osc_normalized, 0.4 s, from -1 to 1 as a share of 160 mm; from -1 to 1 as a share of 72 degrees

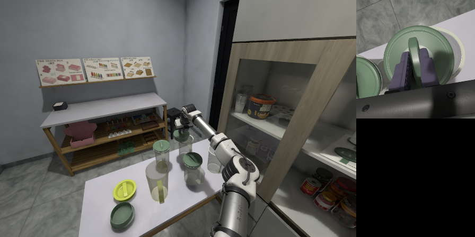R 955 179 989, 40 27 -87, 55 -83 0, 14. Base. Head 14 29. Camera 258 23 1472, 85 22 -48, 25 -97 0

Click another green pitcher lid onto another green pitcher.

[0.115, -0.158, -0.061, 0.000, 0.000, 0.000, 1.00, 0.000, 0.000, 0.000, 0.000, 0.000]
